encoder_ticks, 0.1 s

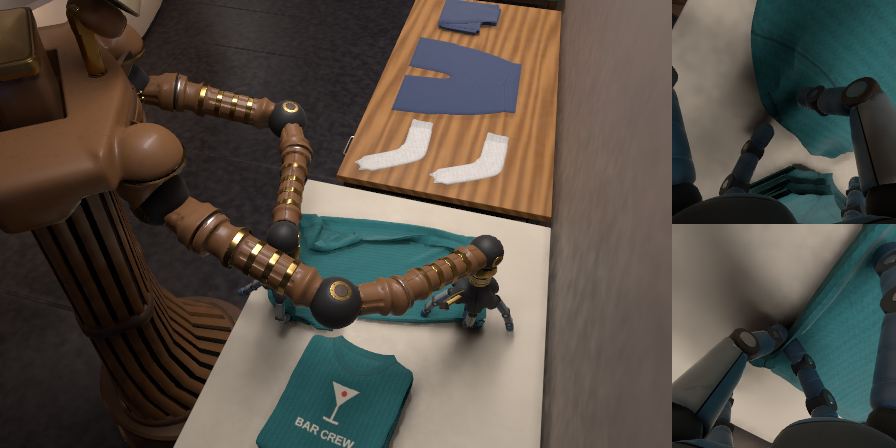R joints 55 75 -90 65 76 -83 -45, 774 -539 820, 0 0 -100, 57 82 0, 0, tips 0 -8 180, 116 0 177, 0 11 179, -116 0 177. L joints -19 77 -97 96 76 -85 -13, 335 -324 839, 0 0 -100, 64 77 0, 44, tips 0 32 178, 142 0 161, 0 -31 178, -143 0 159. Torso joints 301. Base. Camera 87 -1236 2131, 27 64 -72, 92 -39 0
2678,2902,1020,2792,2917,1100,1541,0,0,-8,180,116,0,177,0,11,179,-116,0,177,1835,2924,943,3146,2913,1084,1903,44,0,32,178,142,0,161,0,-31,178,-143,0,159,301,0,0,2048

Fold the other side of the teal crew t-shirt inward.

2677,2901,1019,2790,2916,1101,1540,0,0,22,159,116,0,177,0,-28,149,-116,0,177,1833,2915,931,3136,2901,1098,1900,48,0,34,179,147,0,157,0,-34,179,-146,0,157,302,0,0,2048
